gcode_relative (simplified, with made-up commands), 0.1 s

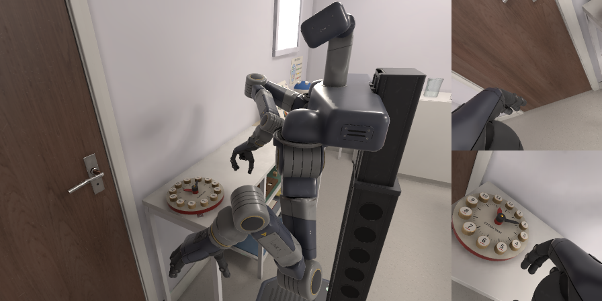R 329 -44 943, 0 0 -100, 98 -18 0, 46, tips 15 16 125, 24 77 125, 7 77 125, -10 40 66, -22 39 59. L 251 426 930, 0 0 -100, -98 -20 0, 96, tips 15 12 123, 21 -106 124, 4 -106 125, -13 -107 122, -28 -104 102. Base. Camera 11 767 1430, 40 -82 -42, -91 -42 -4

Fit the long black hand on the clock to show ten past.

M2
